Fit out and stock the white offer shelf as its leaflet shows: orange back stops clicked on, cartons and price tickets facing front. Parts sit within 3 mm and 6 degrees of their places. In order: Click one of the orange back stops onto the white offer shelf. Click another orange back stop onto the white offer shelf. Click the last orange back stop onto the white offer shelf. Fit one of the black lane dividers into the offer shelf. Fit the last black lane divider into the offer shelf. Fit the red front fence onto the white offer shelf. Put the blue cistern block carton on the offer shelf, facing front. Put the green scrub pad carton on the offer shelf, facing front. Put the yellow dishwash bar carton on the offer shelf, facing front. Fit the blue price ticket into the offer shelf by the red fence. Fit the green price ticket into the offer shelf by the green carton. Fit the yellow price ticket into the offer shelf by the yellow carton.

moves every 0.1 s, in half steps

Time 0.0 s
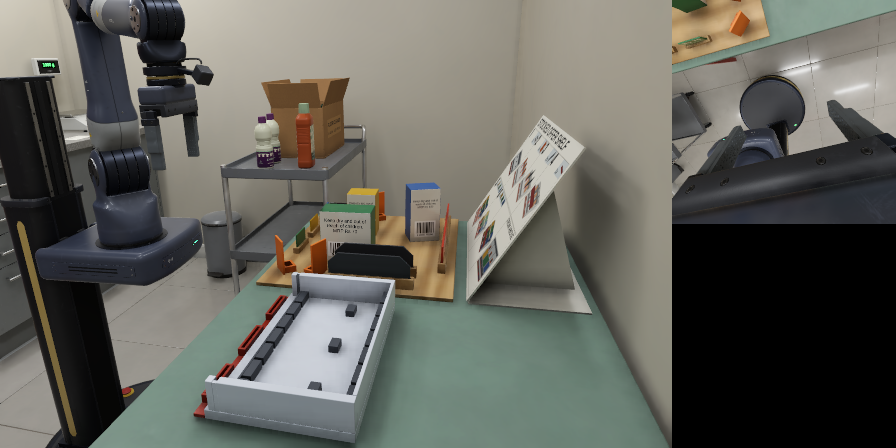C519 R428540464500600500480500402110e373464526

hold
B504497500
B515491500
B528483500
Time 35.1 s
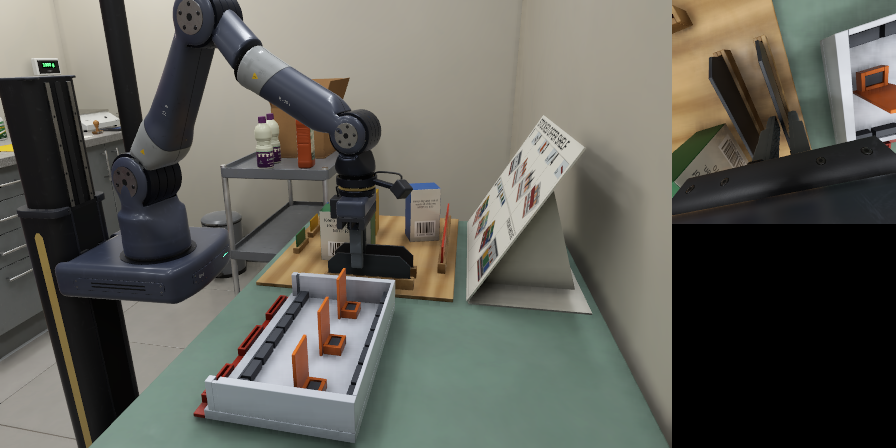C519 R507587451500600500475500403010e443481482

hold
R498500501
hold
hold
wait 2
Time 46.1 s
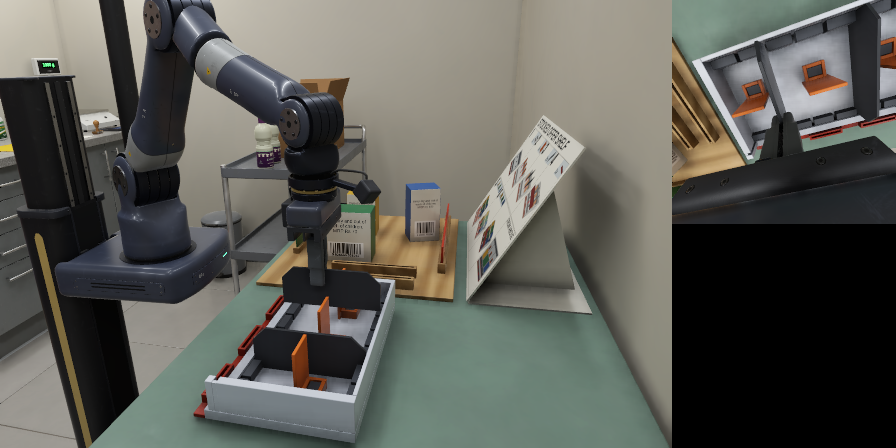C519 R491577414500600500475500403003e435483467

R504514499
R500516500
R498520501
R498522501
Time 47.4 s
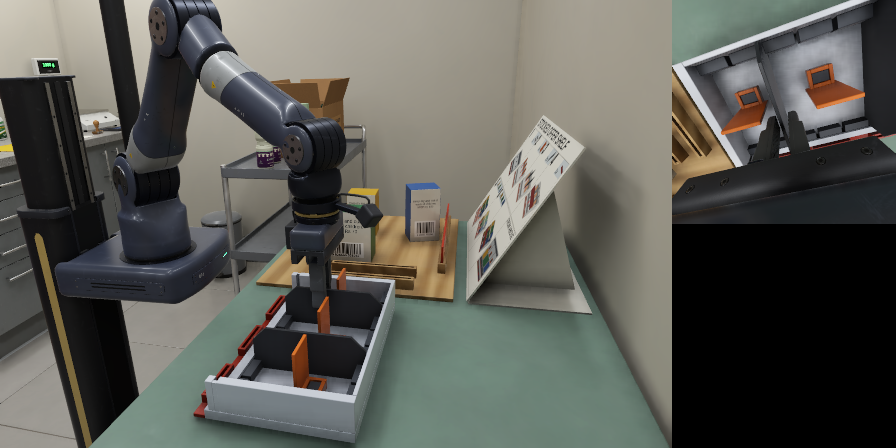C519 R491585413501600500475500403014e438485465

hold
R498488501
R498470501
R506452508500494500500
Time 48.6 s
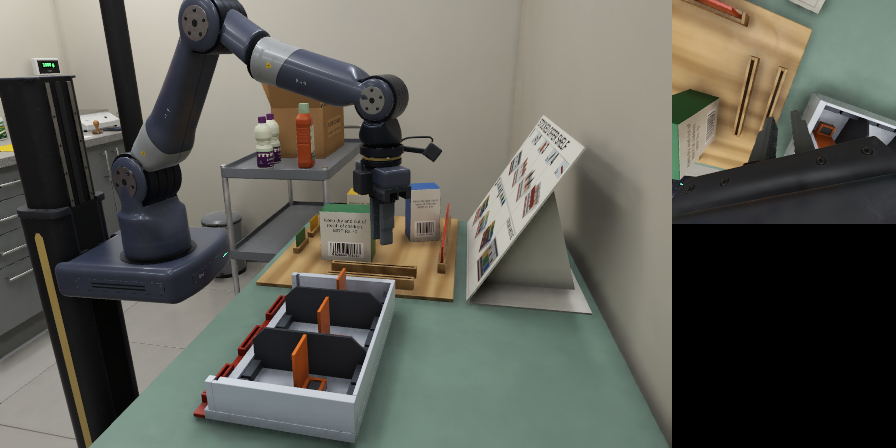C519 R519573447500600500542500409021e446483480

R578500595502442499500
R578498595500442500503
R578498595500444500500
R579500596502444499500
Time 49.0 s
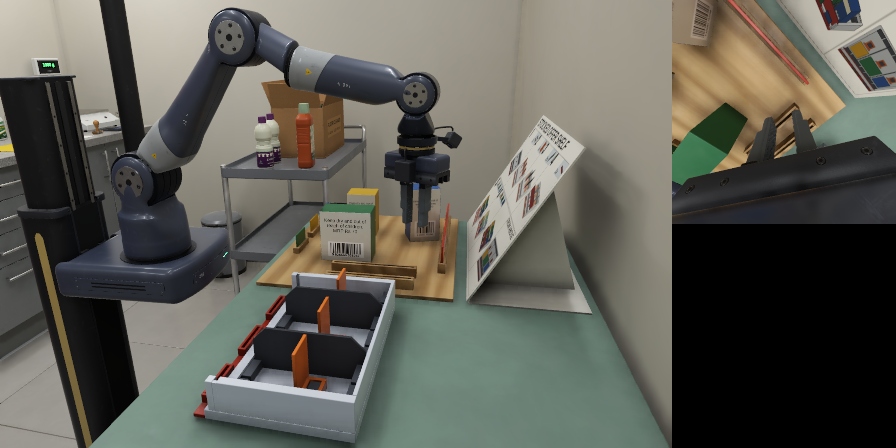C519 R536573468499600500576500436024e456489488

R578500595502444499500
R572502589500446500500
R566508581499450498500
R547516560501464497503
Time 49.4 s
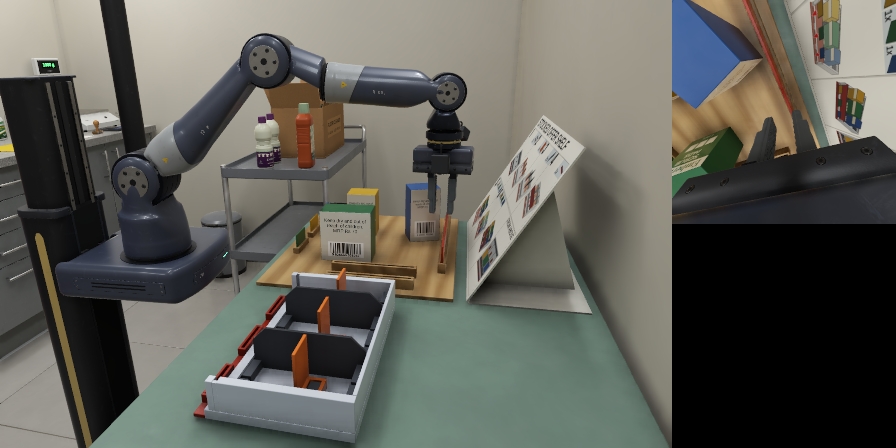C519 R551574486500600499595500470024e467499496

R524526532502480499500
R507524510
R501512502
hold
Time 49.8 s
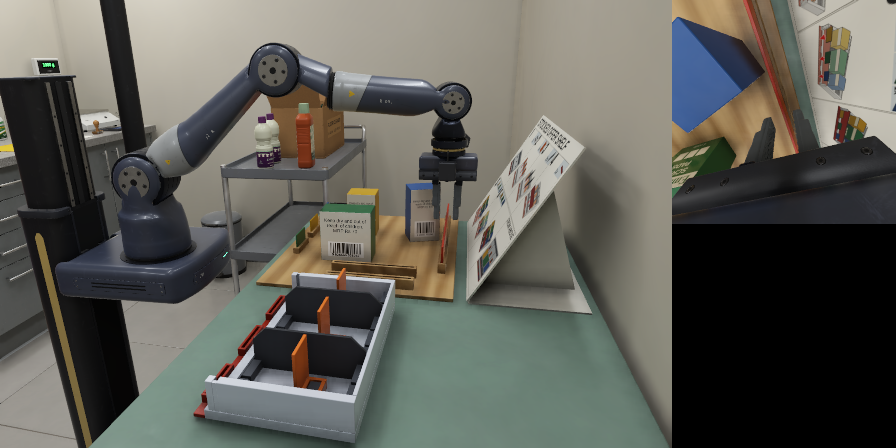C519 R553578489500600500597500475027e471503497

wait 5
R496498498
hold
hold
hold
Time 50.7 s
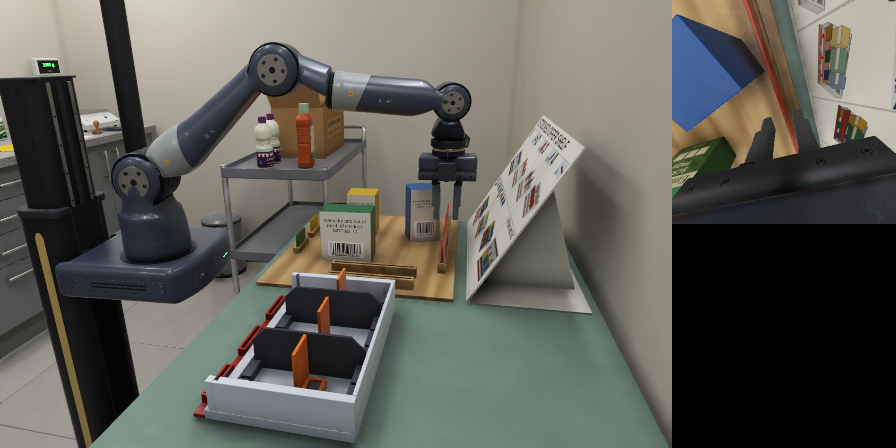C519 R553578489500600500597500474027e470503497

R499510498500498500500
R497522499
R497532499
R497534499
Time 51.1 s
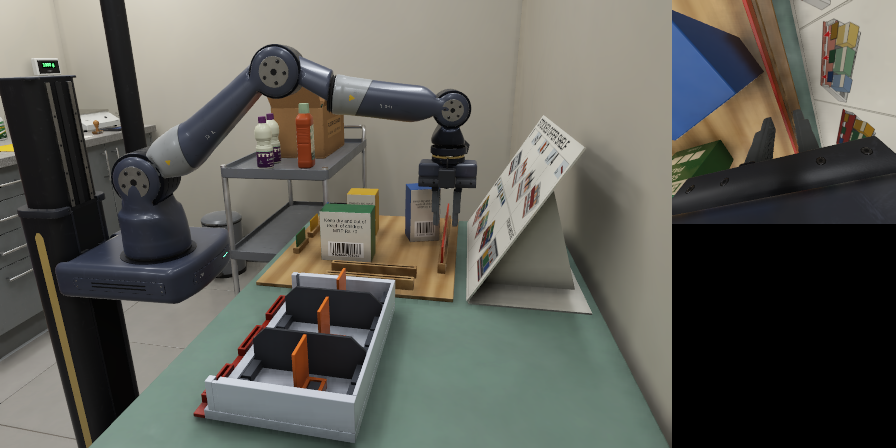C519 R553583489500600500597500475027e471504497

R497532499
R497522499502500499473
R499512498
R499506498500500500500
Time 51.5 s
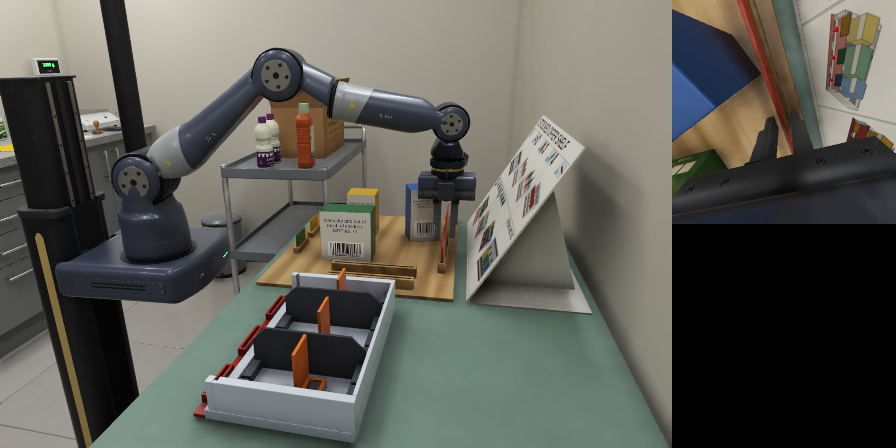C519 R553588489500600501597500475015e472506497

hold
hold
hold
hold
hold
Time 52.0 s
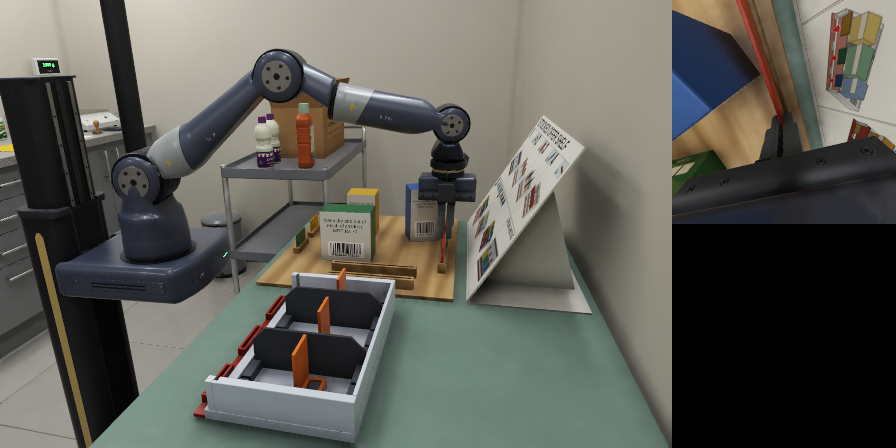C519 R553588489500600501597500475003e472506497

R497480499
R497460499
R497442499
R500430500
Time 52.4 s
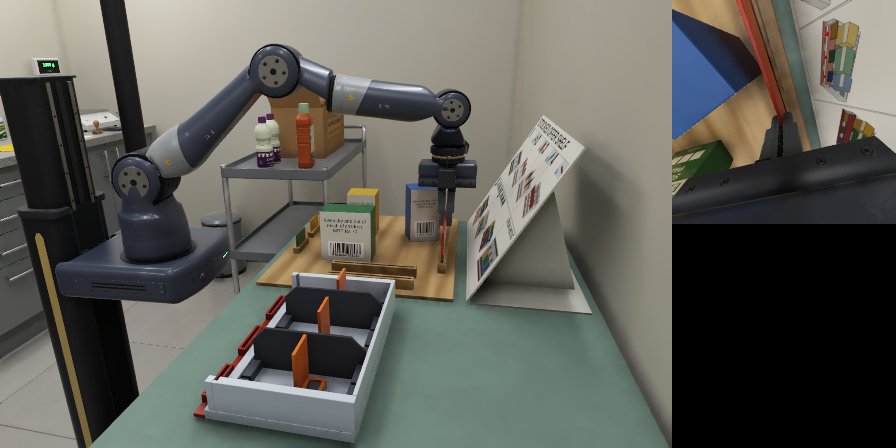C519 R553579489500600500597500475003e471504497

R500408500
R495392496
R477392477
R457412454
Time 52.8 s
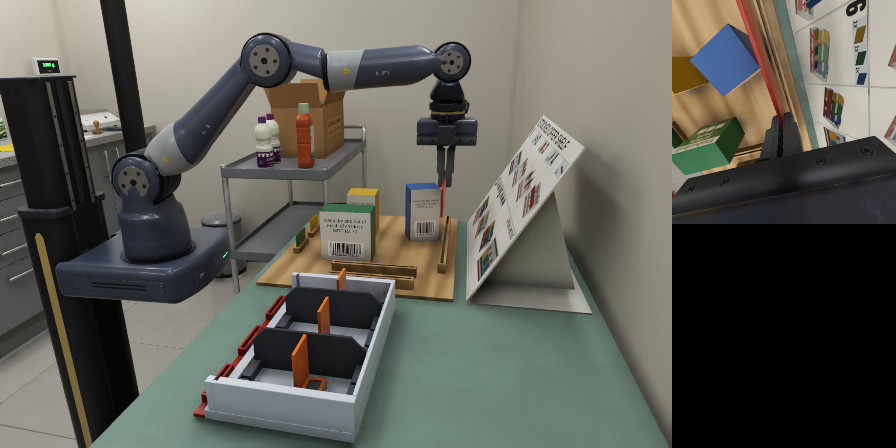C519 R550558486500600500597500475003e467499497

R436446430
R419480412
R412498405
R411498403
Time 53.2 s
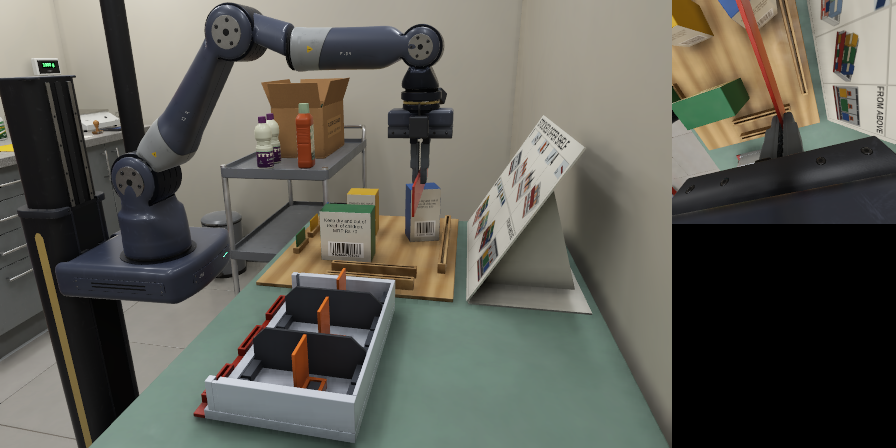C519 R536554469500600501597500475003e454487490

R412498405
R412498405
R411498406
R411498406
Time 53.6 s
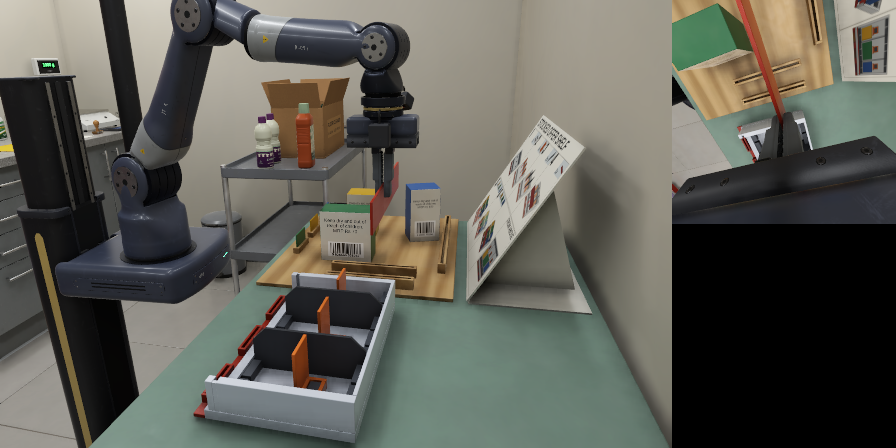C519 R515554446500600501597500475003e442480483

R413498406
R415498405
R412498405
R411498406
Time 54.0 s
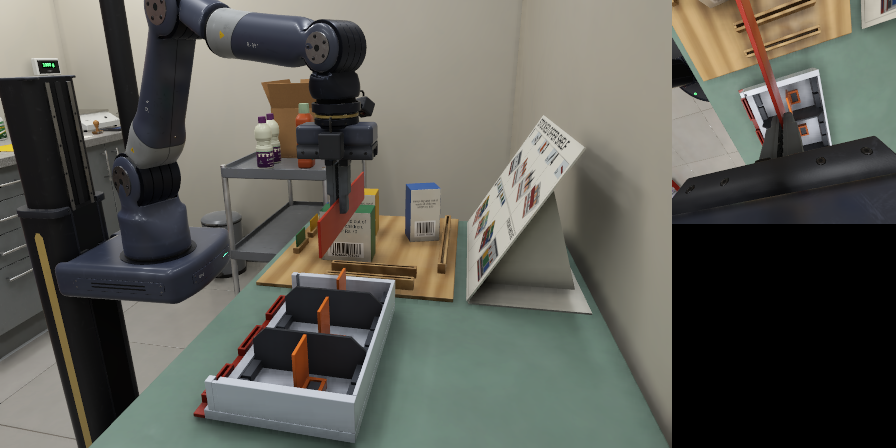C519 R497554425500600501597500475003e433477477

R413498406
R412498405
R413498406
R417502409
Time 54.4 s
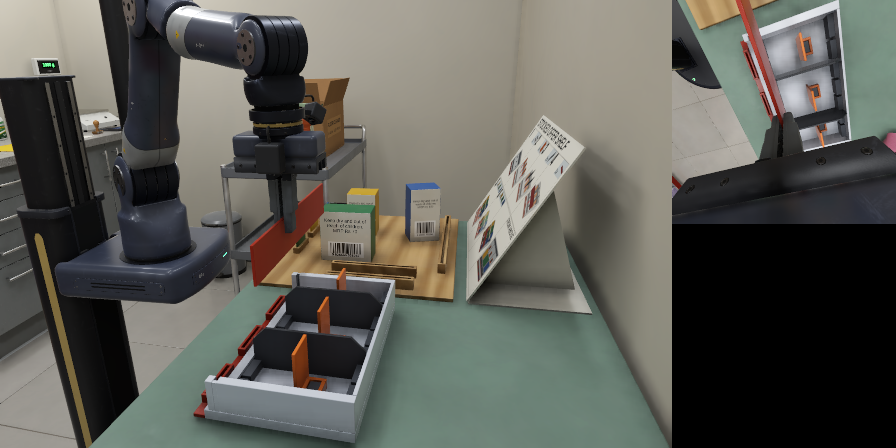C519 R478554404500600501597500475003e426477469

R430516424
R450532447
R474542472
R492546491497500499500
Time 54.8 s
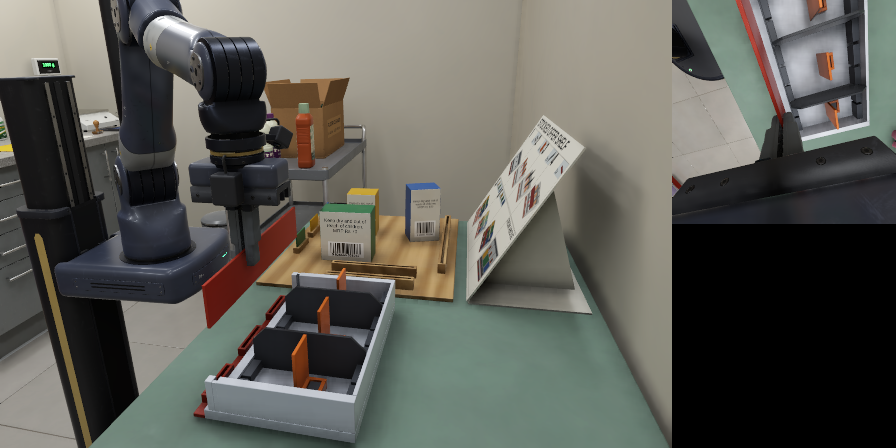C519 R469561394500600501597500475003e424480462

R498550501
R499548503
R499544503
R499536503
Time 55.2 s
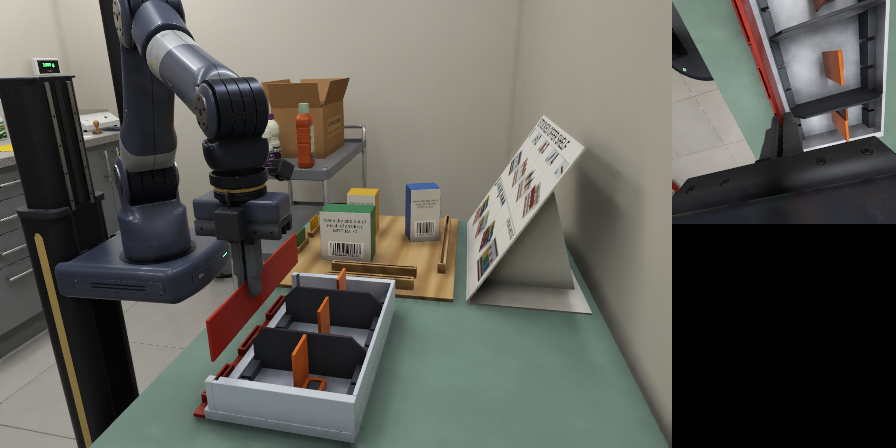C519 R469572394500600500597500475003e425482460

R499522503
R501508502
hold
R498498501
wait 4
R499498503
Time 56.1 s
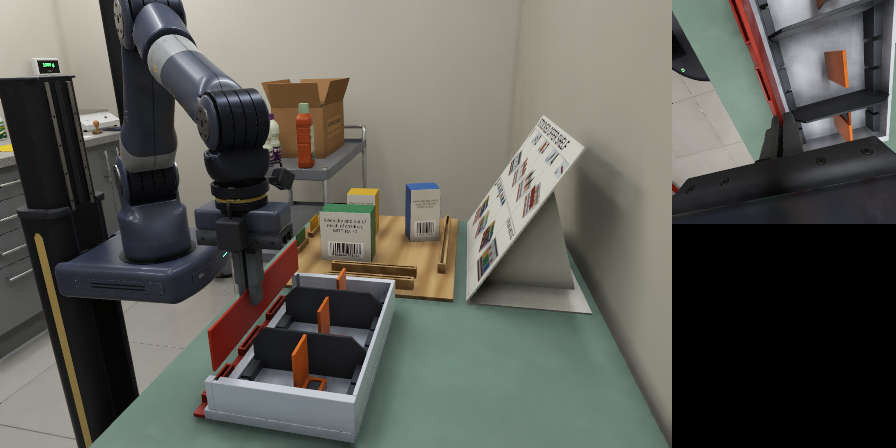C519 R469574394500600500597500475003e426482460

hold
hold
R499500503
hold
hold
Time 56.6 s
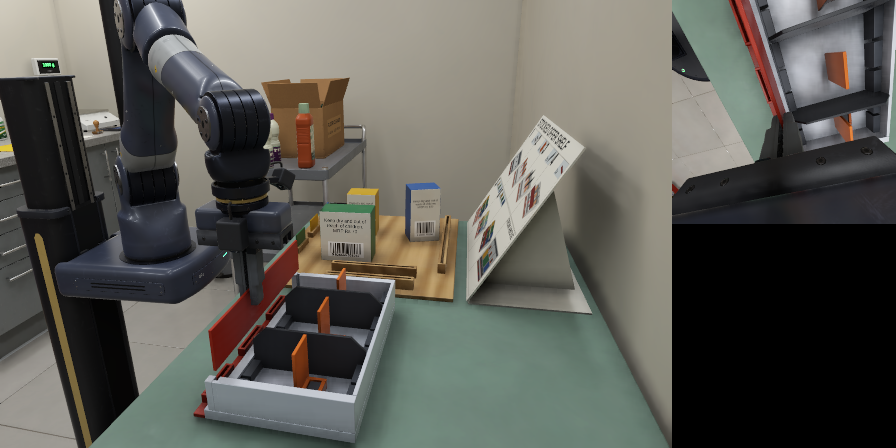C519 R469574395500600500597500475003e426482460

R500504500
R501512502503500501500
R499516503
R498516501
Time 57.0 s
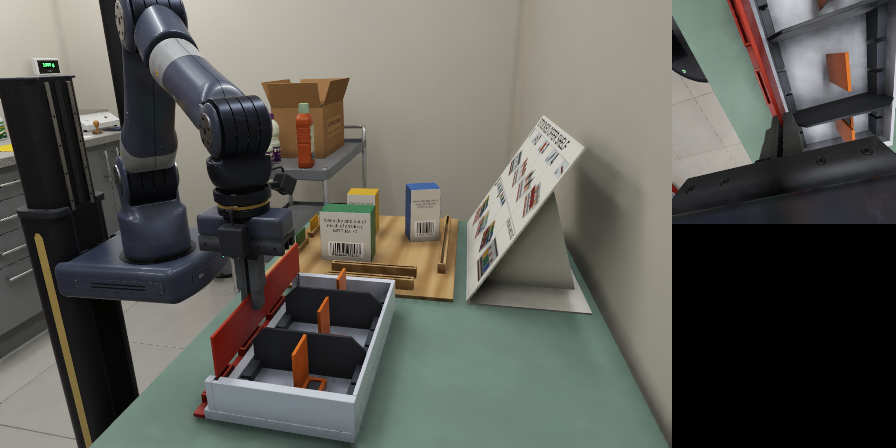C519 R470576395500600501597500475003e427483459

R498520501
R498526501
R498530501
R500530500
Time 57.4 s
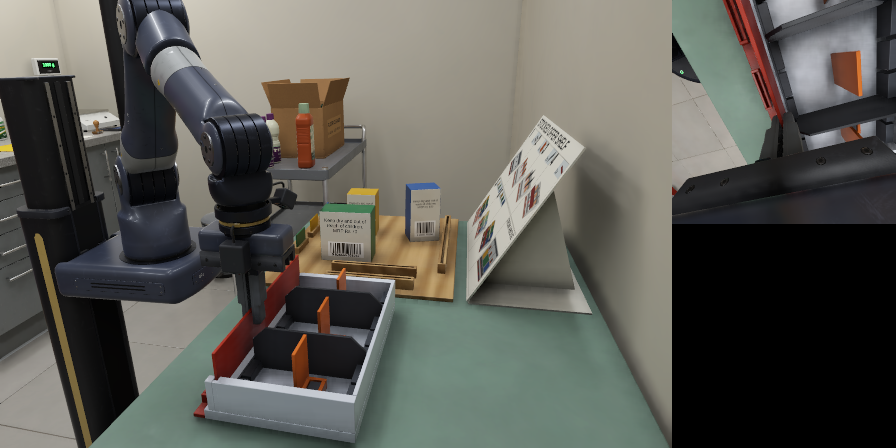C519 R469582395500600501597500475003e428485457

R498528501
R499522503
R499510503
hold
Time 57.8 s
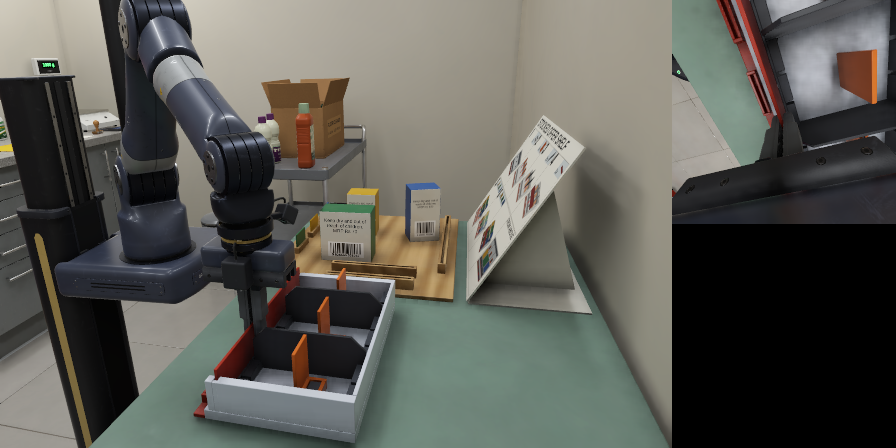C519 R469587395500600501597500475003e429486456

hold
R498502501500500500515
hold
hold
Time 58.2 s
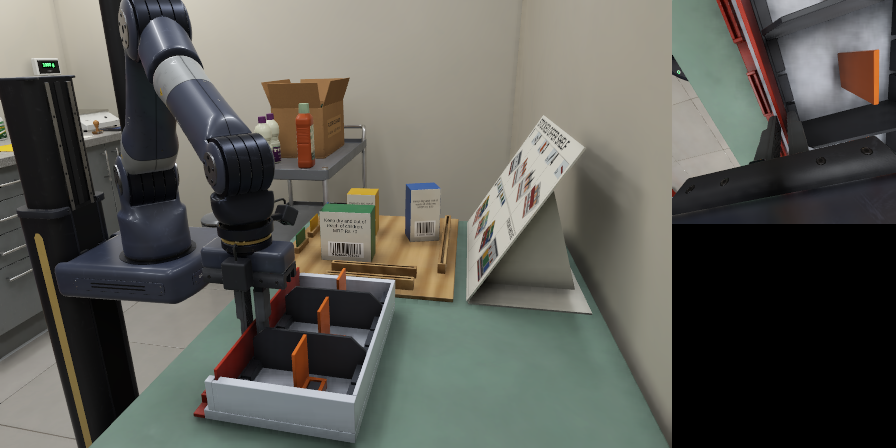C519 R469587395500600501597500475016e429486456

hold
R500486500
R500466500
R503442505500502500500
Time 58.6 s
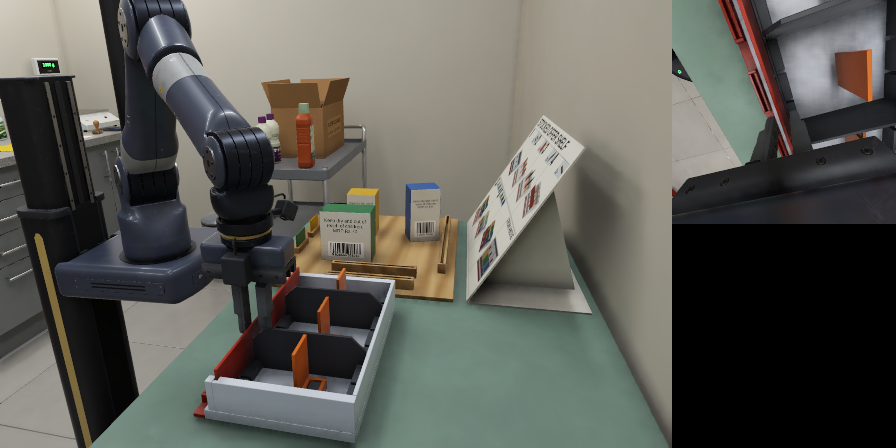C519 R470584395500600501597500475018e428485456

R508418516500506500500
R522410536500510500506
R539412563500518500500
R554428584500526500509
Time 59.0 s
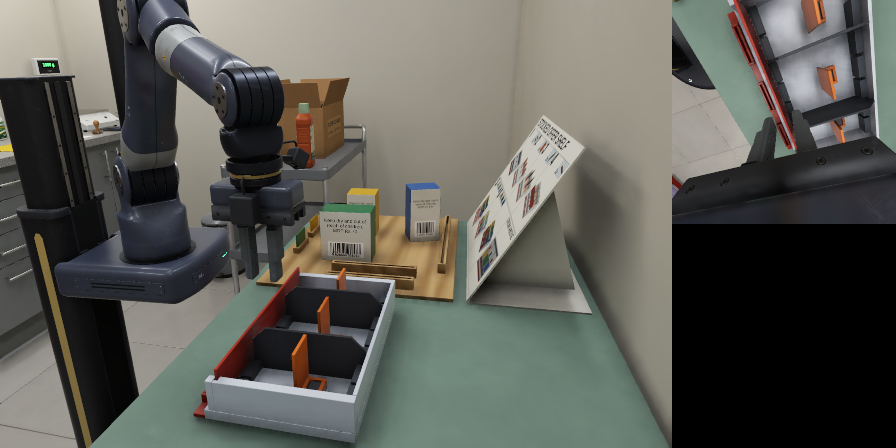C519 R475566402500600500594500467024e426479466

R562450596500530500500
R567464604500532500506
R568476606503532501500
R569484608502534499506
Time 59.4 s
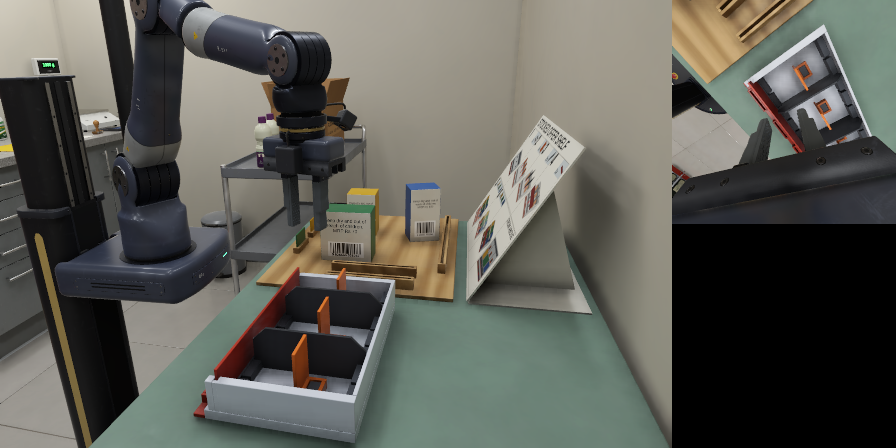C519 R489557424500600500584500446037e428474477

R570492605500534500500
R571494609500534500506
R571498609502534499500
R569500608502534499507
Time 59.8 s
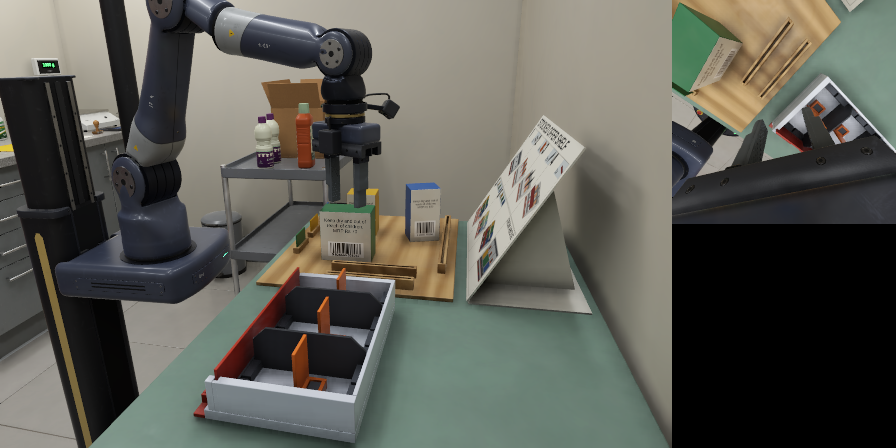C519 R502556445500600500570500429049e432474486

R571500606502534499500
R571500606502534499506
R569500608502534499500
R569500608500534500506
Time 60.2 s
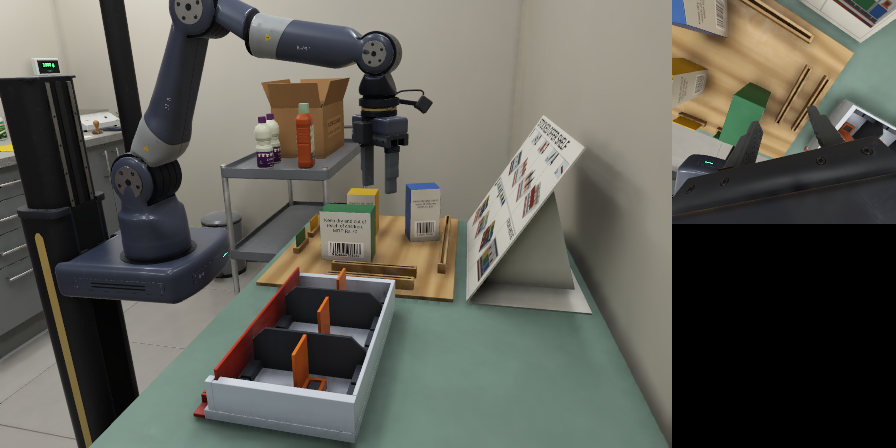C519 R519556471500600500547500412062e440477493

R569498608500534500500
R568500606502534499506
R567502604502532499500
R564506596502530499505
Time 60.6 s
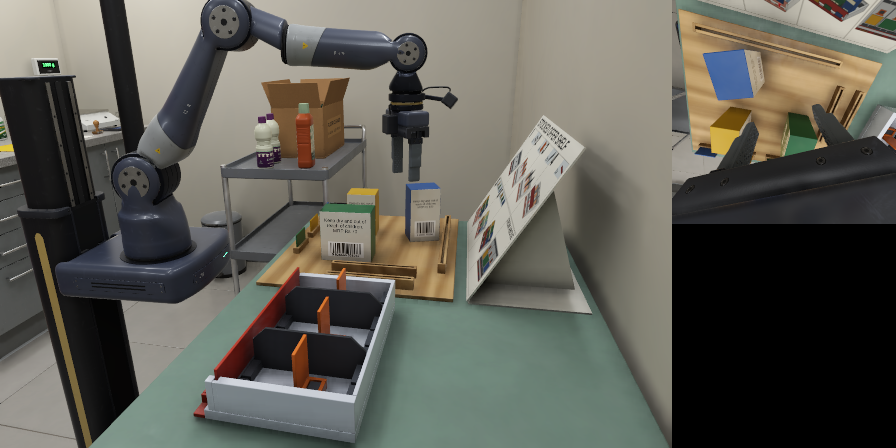C519 R534556494499600500524500403074e451483501

R559512588502528499500
R544518569502522499500
R527524544502514499500
R512520521
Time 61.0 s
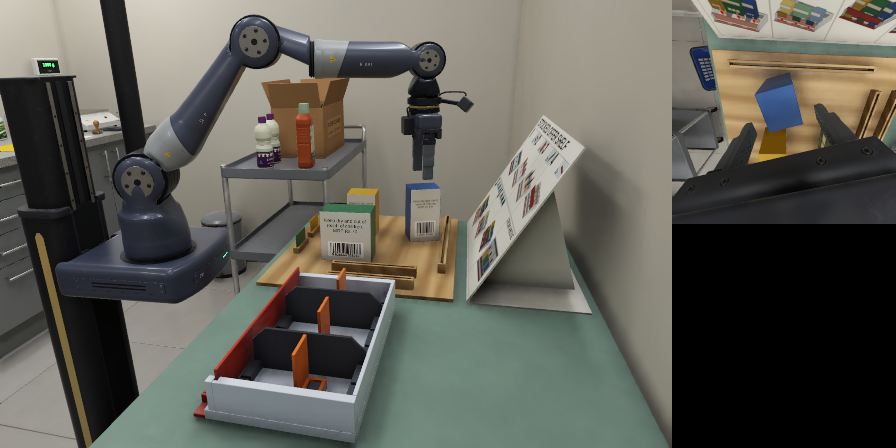C519 R544559509499600500508500400079e461491507

R503508508500502500500
hold
R498498497
hold
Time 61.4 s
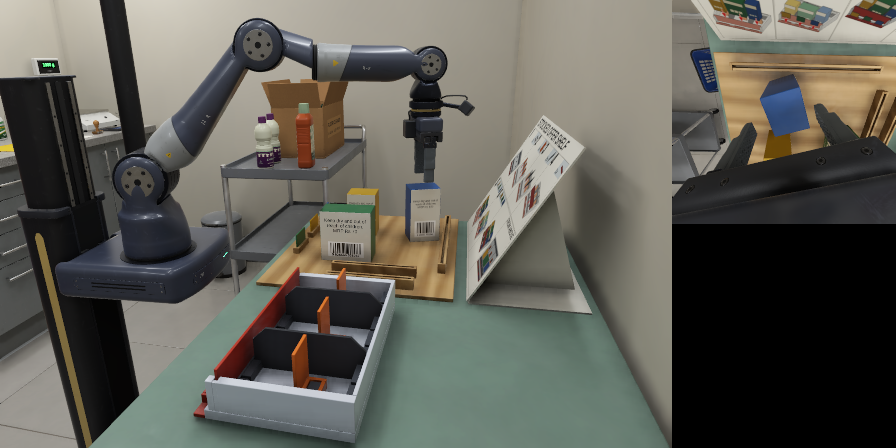C519 R545562511499600500507500400079e462492508

hold
hold
R495498496
hold
hold
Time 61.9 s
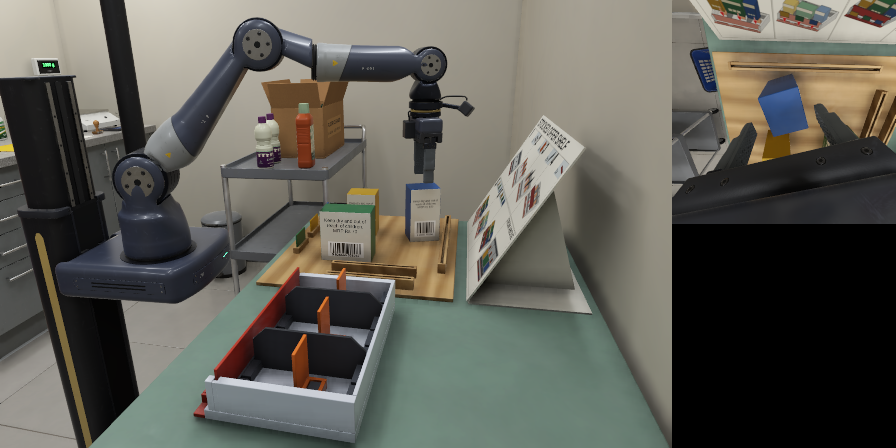C519 R545562510499600500507500400079e461492507

hold
R499510498501500497500
R499524498
R496534498499500498500
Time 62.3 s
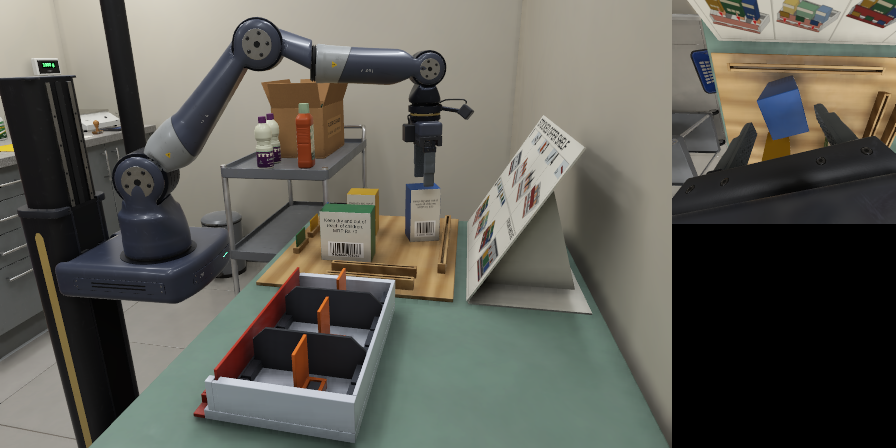C519 R545564510500600501507501400079e461492507

R496538498
R497536499
R497528499500500500471
R497516499
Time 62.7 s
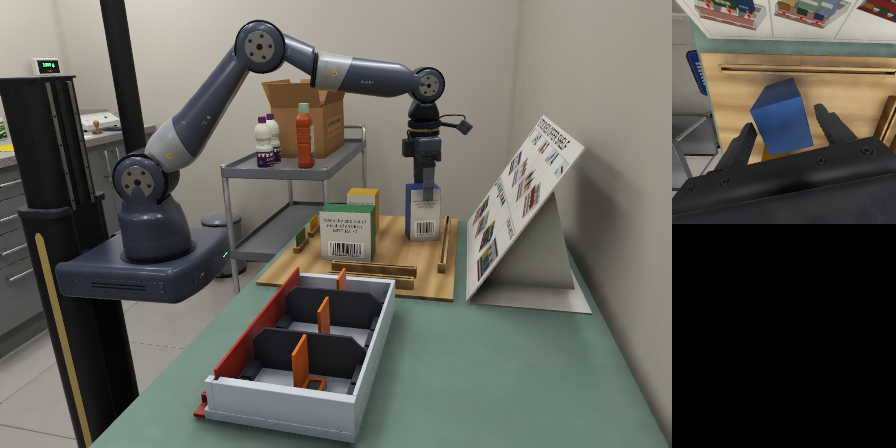C519 R545571510501600500507500400079e462493507

R497506499
hold
hold
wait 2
R497498499502500499493
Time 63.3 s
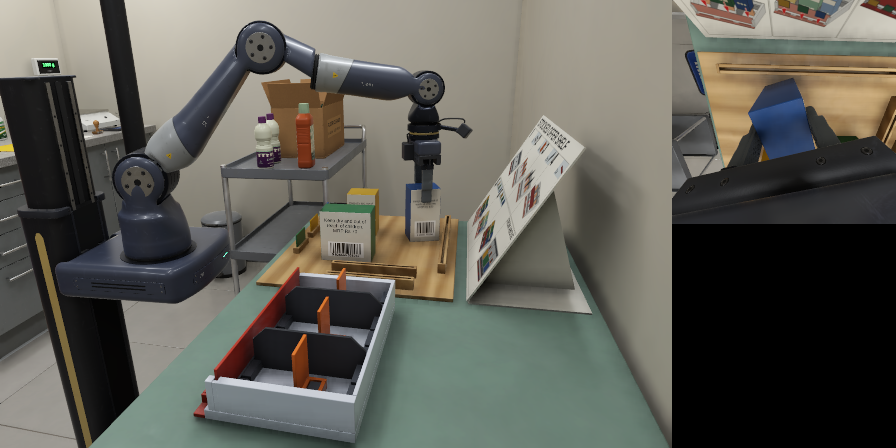C519 R545573510500600500507500400056e463493507

R497498499502500499504
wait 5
R498498501
hold
hold
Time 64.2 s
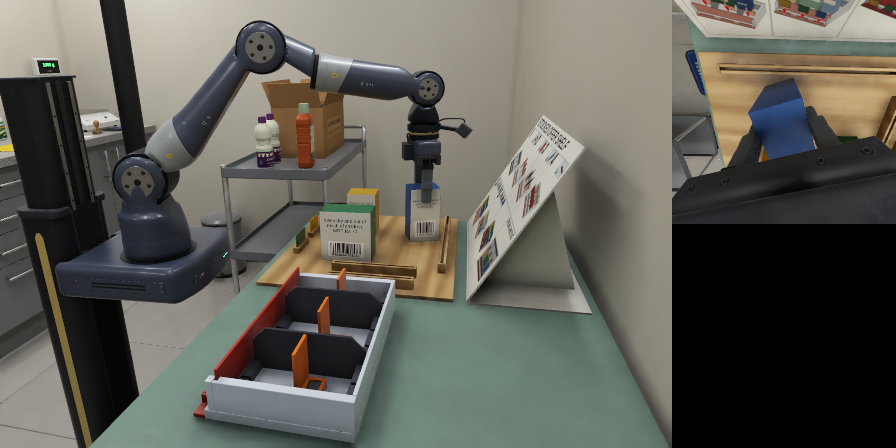C519 R545573510500600500507500400056e463493507

hold
R499478498
R499454498
R498422497
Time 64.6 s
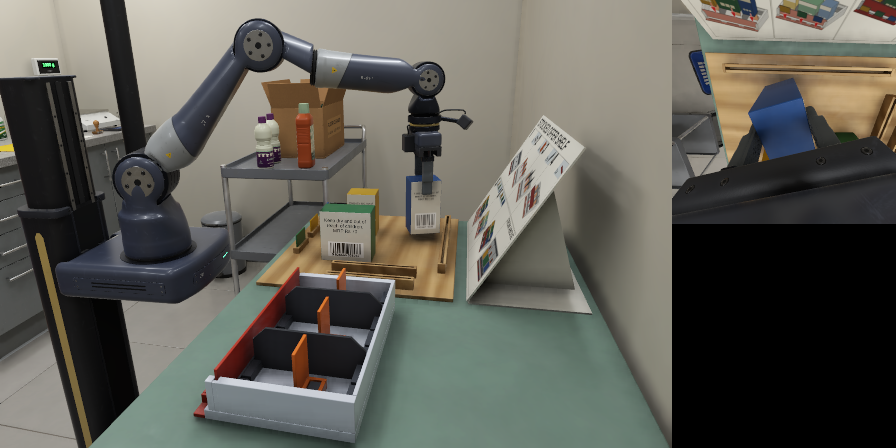C519 R545567510501600501507501400056e462492507

R493402490500498500500
R481398465500490500500
R468410437500484500500
R454438413500478500500
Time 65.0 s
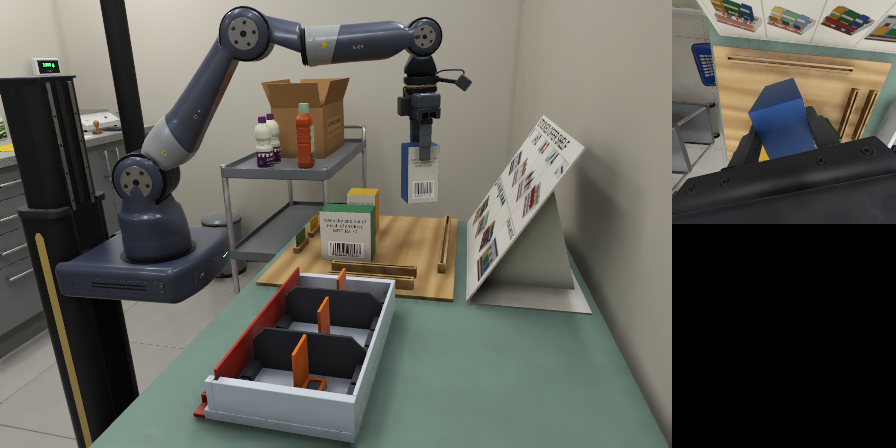C519 R540547501501600501515501401056e456487504

R446464397500472500500
R443484389498470501500
R443494389498470501500
R440498389500470500500
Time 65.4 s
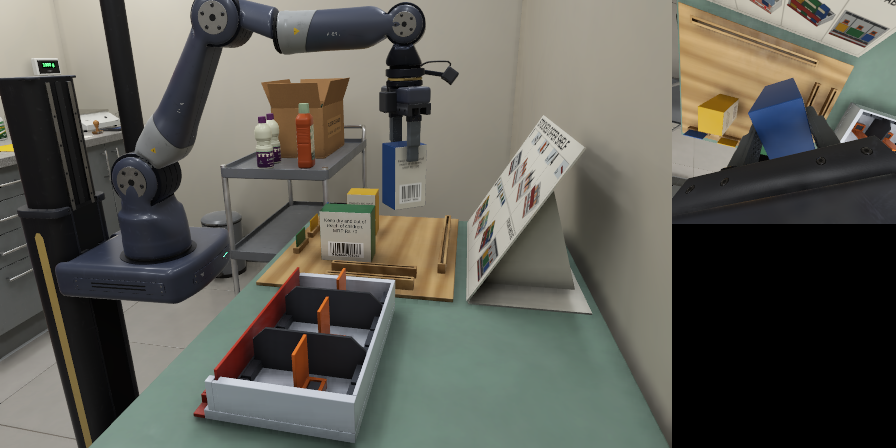C519 R529545477500600501537501407056e447480496

R439496387500470500500
R440496389497472499500
R442498392497472499500
R442498387498470501500
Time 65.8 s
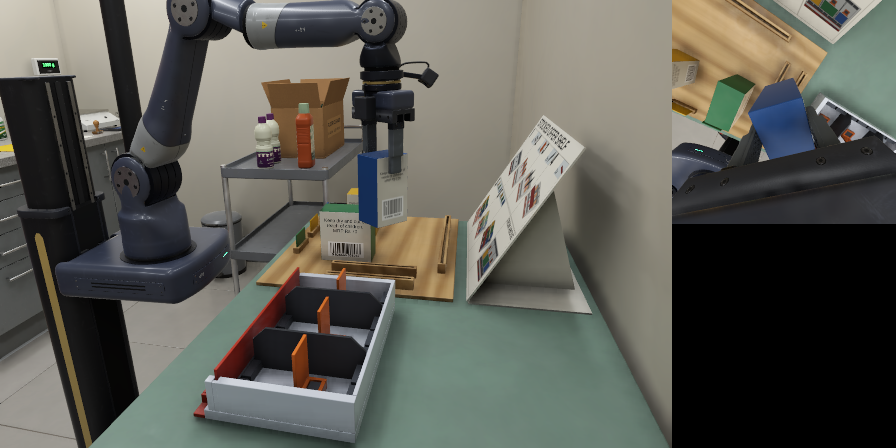C519 R516545453501600500556500417056e439477488

R443496389500470500500
R443498389500470500500
R440498389498470501500
R441498390498470501500
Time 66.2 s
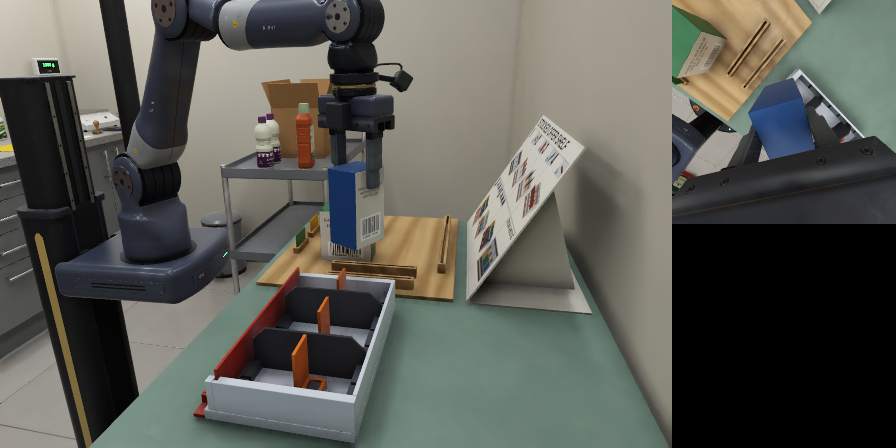C519 R505544432500600501572500430056e435478478

R444496391500470500500
R444498391500470500500
R443498389497470499500
R442498392497472499500
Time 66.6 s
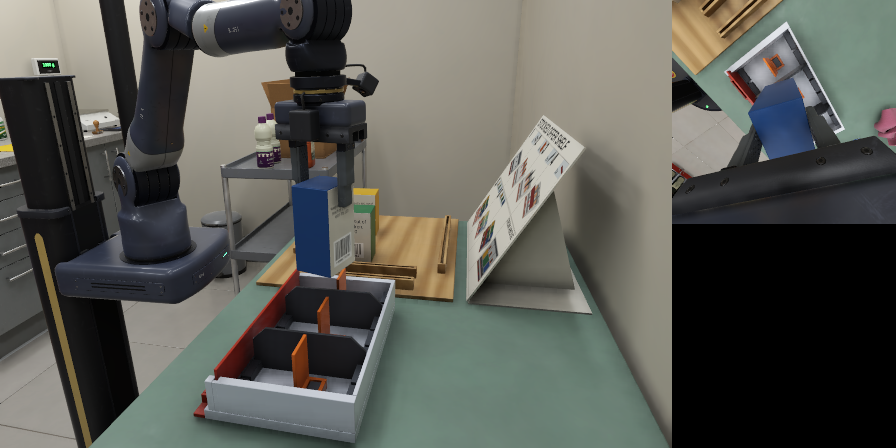C519 R494544408500600501585500448056e434481467

R441498390498472501500
R444500391500470500500
R448502397500472500500
R456512416497478499500
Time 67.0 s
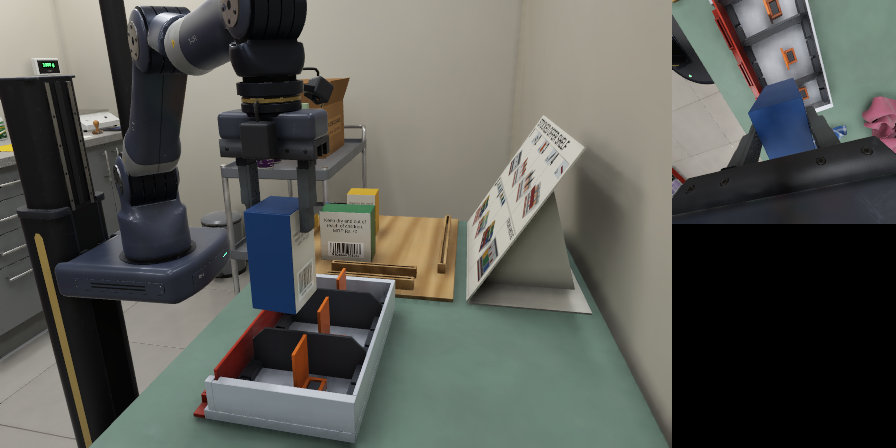C519 R480545382500600501595500469056e433491453

R467522440497484499500
R482528469500490500500
R494530492
R499520503
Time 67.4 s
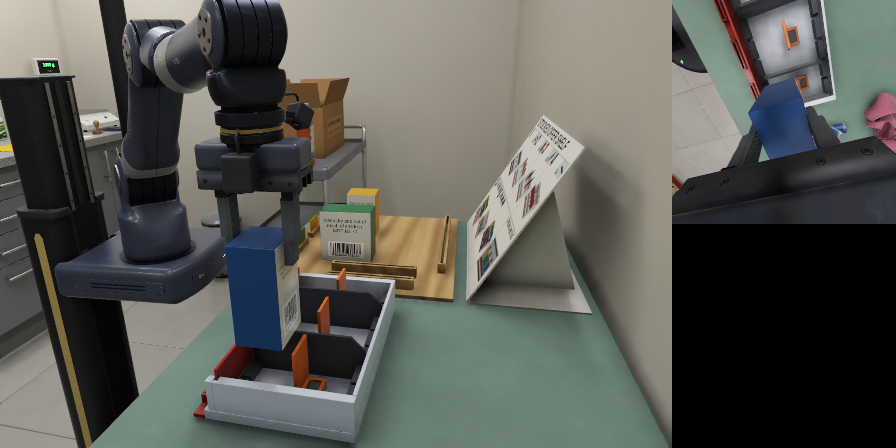C519 R477552375500600501597500476056e432496447

R499508503
hold
hold
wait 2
R498496504
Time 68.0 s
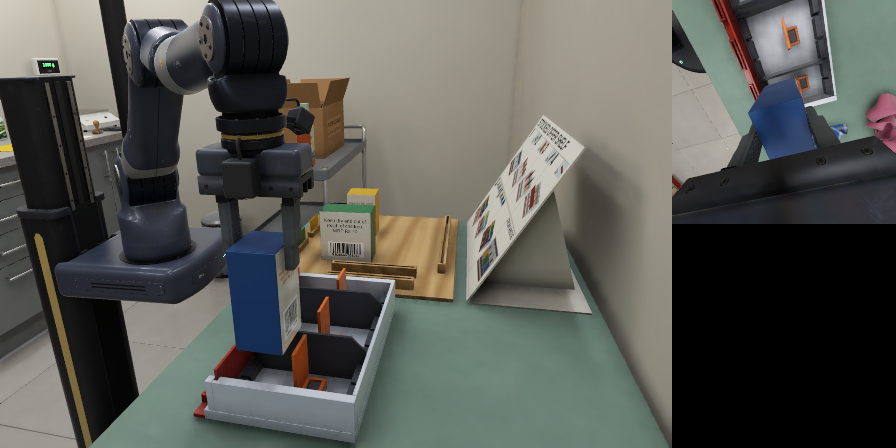C519 R477553375500600501597500475056e432496447

R499496506
hold
hold
hold
R499516503
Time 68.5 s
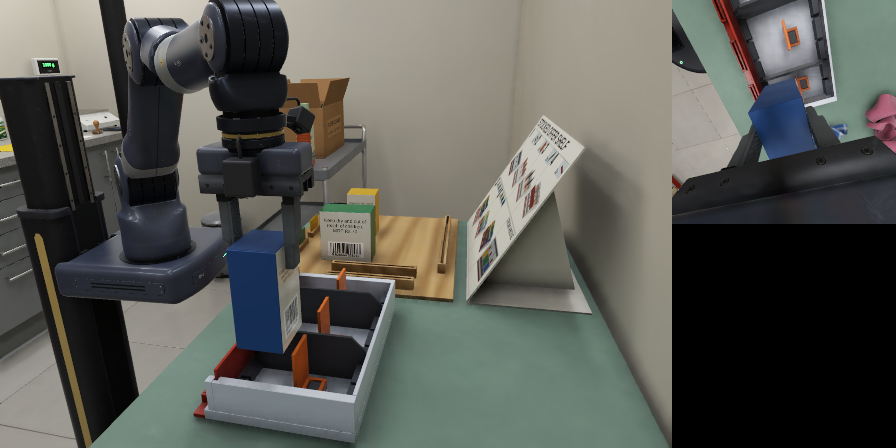C519 R478552376500600500597500475056e432495447

R499536503
R498552504
R498556504
R498552504
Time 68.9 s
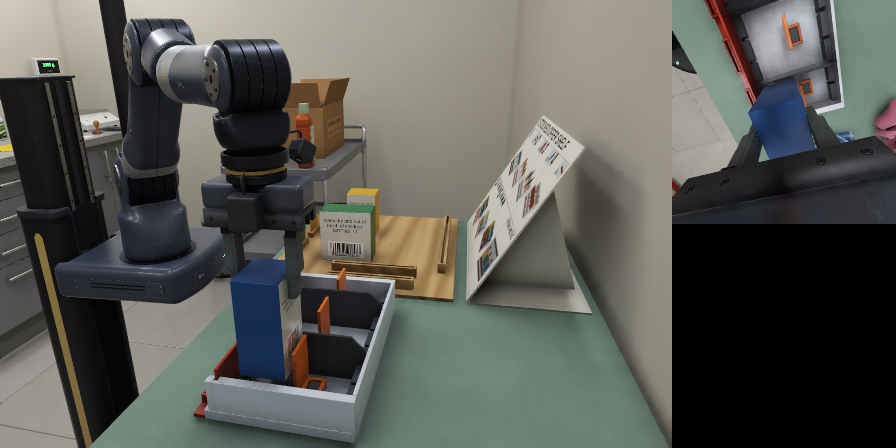C519 R478563376500600501597500475056e432495447

R498542501
R498530501
R498520501
R498508501
